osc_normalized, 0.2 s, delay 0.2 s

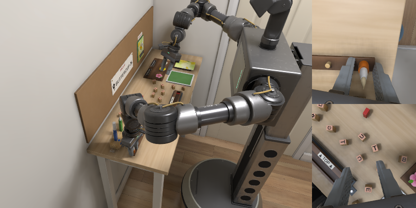R 482 -201 154, 24 29 -93, 77 -63 0, 40. L 543 283 20, -1 0 -100, 28 96 0, 30. Base. Camera 333 948 923, 12 -74 -66, -98 -19 3

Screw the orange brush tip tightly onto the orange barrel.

[0.000, 0.000, 0.000, 0.000, 0.000, 0.000, 0.27, 0.000, 0.000, 0.000, 0.000, 0.000, 0.000, 0.84, 0.000, 0.000, 0.000]
